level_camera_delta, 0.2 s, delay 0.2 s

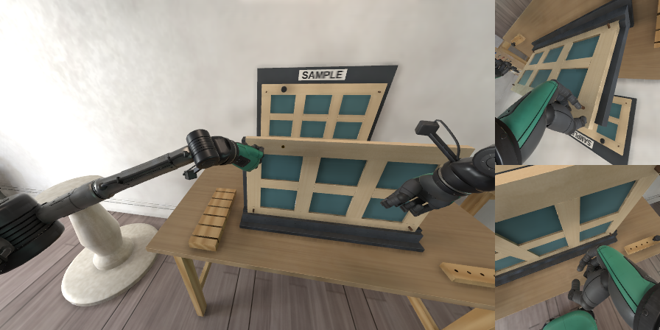R 342 311 318, -59 80 12, 69 41 60, 8, tips 18 30 106, 18 63 108, 7 43 74, -10 40 66, -21 39 60. L 1 224 490, 17 0 99, -70 -71 12, 7, tips 15 -31 125, 16 -62 125, 6 -43 74, -10 -40 66, -22 -39 59. Base. Head 10 24. Camera 1342, -1 50 87, 100 2 0

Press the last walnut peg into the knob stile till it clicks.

R500500500500500500501t500500500i500500500m500500500r500500500l500500500 L501500510500500500501t500500499i500499500m500500500r500500500l500500500 B500500500 E499500
